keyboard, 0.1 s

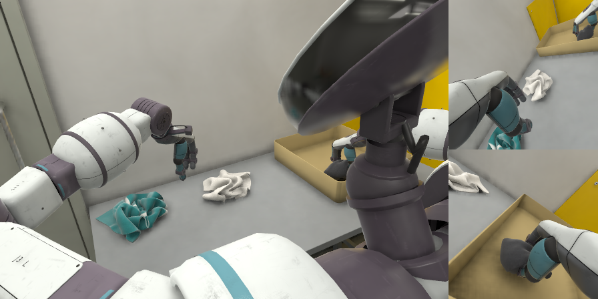R 398 650 1084, -1 100 -1, -42 0 91, 19, tips 21 35 153, 30 73 155, 6 75 154. L -161 494 897, 0 100 0, -26 0 -97, 45, tips 21 -25 153, 30 -91 154, 6 -91 154. Base. Camera 704, -4 44 90, 100 8 0

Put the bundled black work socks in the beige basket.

R> f8 x3 L> x1
